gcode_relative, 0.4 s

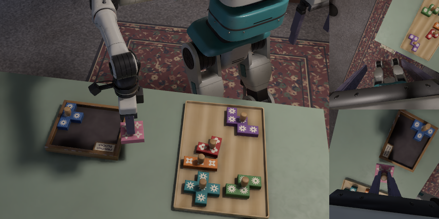R 328 -607 132, 0 0 -100, -94 33 0, 21. L 345 14 282, 0 0 -100, 0 -100 0, 128. Base. Camera 1021 -834 1098, -57 28 -77, 44 90 0

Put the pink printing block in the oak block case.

T1 G91 G1 X-53.4 Y-78.2 Z2.7 A0.1 B0.0 C-6.7 S0.0
